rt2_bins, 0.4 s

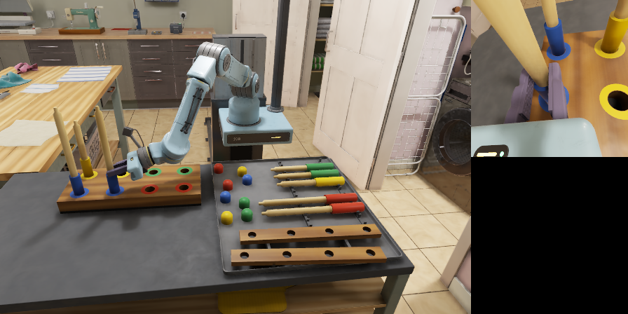R 619 -481 979, 16 -96 -23, -99 -17 0, 19. Base. Camera 1456 -220 1478, -86 11 -49, 12 99 1

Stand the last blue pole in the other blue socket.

0 128 129 130 128 127 128 146 128 128 128
